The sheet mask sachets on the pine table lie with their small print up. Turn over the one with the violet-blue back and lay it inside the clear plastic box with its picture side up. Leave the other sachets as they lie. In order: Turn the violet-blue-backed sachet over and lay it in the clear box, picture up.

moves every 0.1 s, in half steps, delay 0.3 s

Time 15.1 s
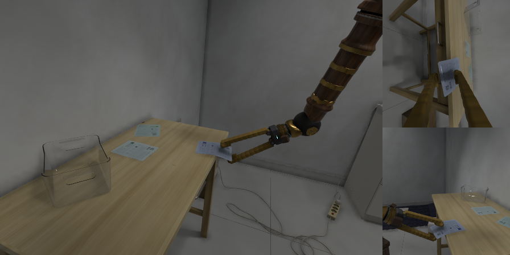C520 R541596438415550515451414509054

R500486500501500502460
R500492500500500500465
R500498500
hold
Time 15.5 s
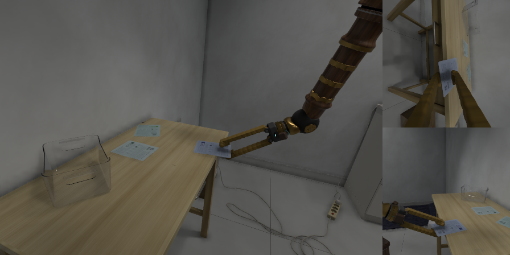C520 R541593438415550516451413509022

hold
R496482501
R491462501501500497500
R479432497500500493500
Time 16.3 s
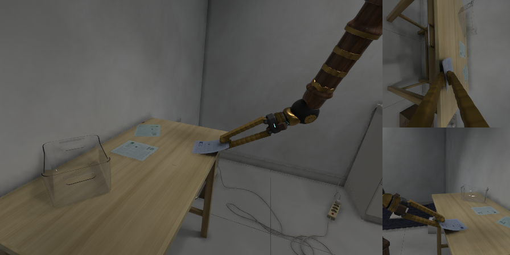C520 R537580437417553516448415510003

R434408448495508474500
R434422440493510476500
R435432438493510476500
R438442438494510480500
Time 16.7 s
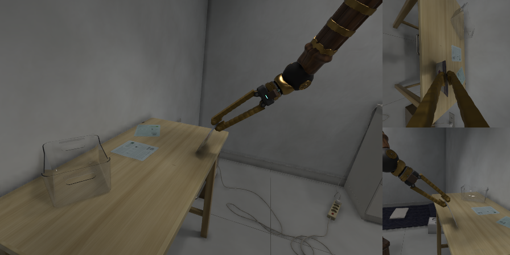C520 R524559429428567516435426515006

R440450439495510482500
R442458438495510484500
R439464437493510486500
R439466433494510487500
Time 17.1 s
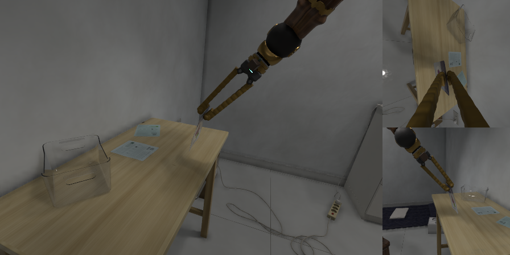C520 R511546416440578519425437523001

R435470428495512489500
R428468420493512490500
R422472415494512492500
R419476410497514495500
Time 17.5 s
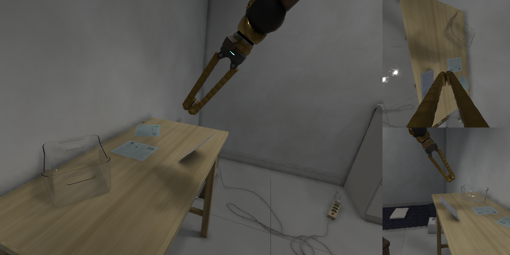C520 R497539401450584521422446531000

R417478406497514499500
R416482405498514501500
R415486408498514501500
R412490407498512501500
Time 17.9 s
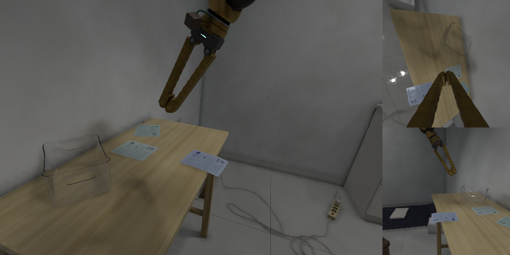C520 R478533380457587524423450541000

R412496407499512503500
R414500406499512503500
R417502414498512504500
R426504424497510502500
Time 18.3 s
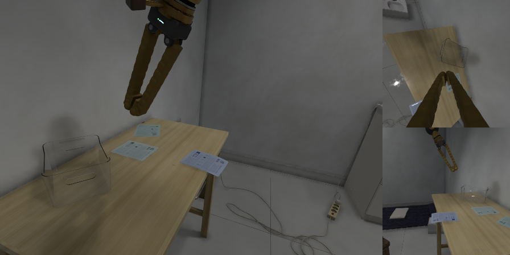C520 R461531363459587528427450547000

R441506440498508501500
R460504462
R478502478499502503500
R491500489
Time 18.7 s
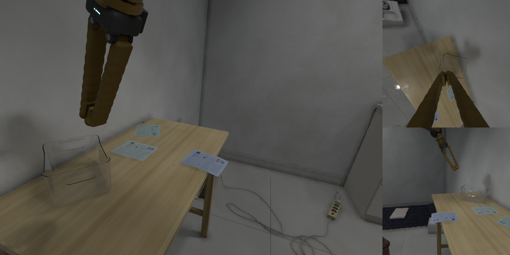C520 R445532346462587532432450554000

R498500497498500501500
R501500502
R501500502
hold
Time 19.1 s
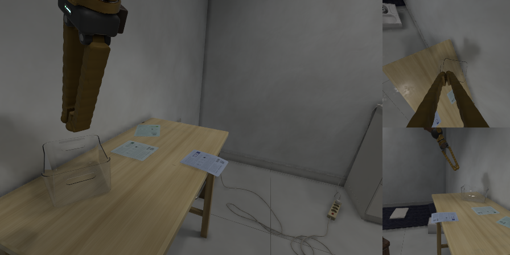C520 R443533344461587532433450554000

R501500502500500500514
R513500506501498502500
R528502513502496503528
R556506527504494507500
R586514539508492509540
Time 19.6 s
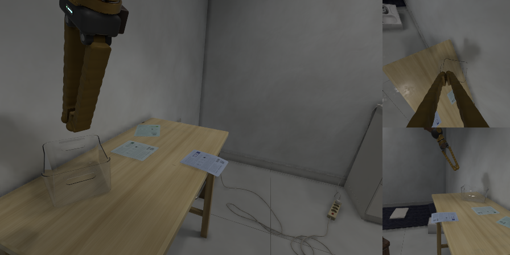C520 R444533344461586532432450554000

R607518549509490511538
R612522553509488511540
R615528554509490511535
R613532552509492511500
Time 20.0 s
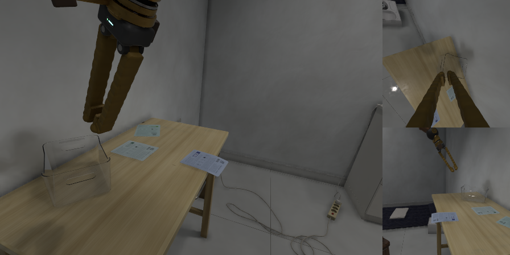C520 R457535351455583533433444548017

R610534550509494511500
R603534552510494508500
R604534556509496506500
R608538558508498509500
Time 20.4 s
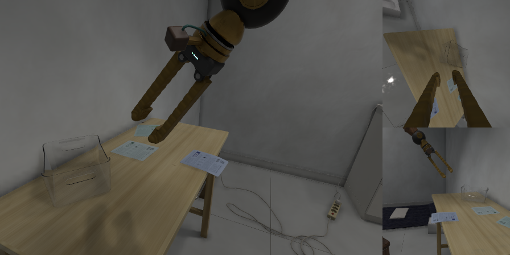C520 R481542361445576535435435539052

R610544557508498509500
R607550557508500509500
R602556557508502509500
R600562557508504509500
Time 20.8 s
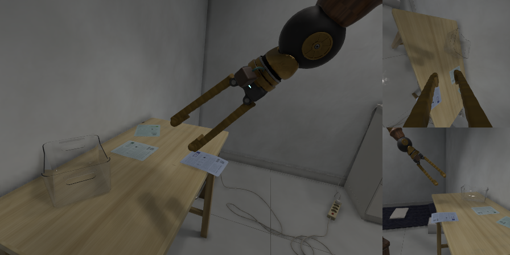C520 R504550372438569537439428533056

R595568557507504510500
R591574558506504508500
R577584555504504509500
R559588552504502509500
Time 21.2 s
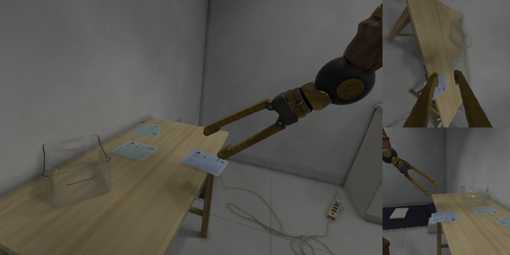C520 R525562384432562540445422529056

R541590547504502509500
R518586538505500511500
R502572528504498509500
R494550516503498505500
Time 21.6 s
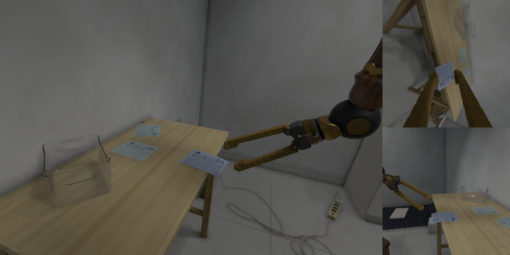C520 R541583397428555542452416527056

R493528507502498503500
hold
hold
hold
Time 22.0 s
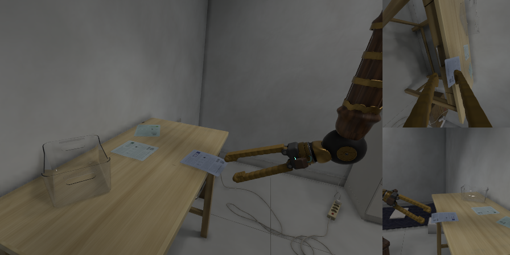C520 R541594401424551542456414524056

hold
R472506516
R446510531
R438508534
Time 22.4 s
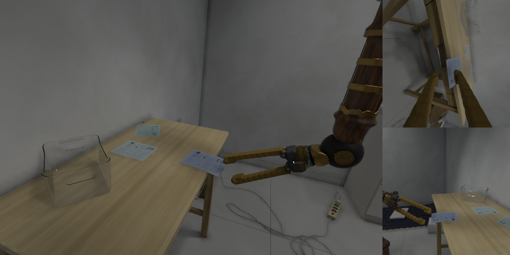C520 R540595401424550542456413524056

R449500529500500500460
R469494518500500500460
R487490506500500500460
R498488501
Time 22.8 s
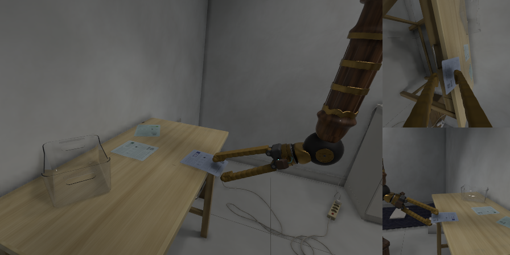C520 R528596408424550541456413524056

R500490500500500500460
R500492500500500500460
R500494500500500500464
R502496499
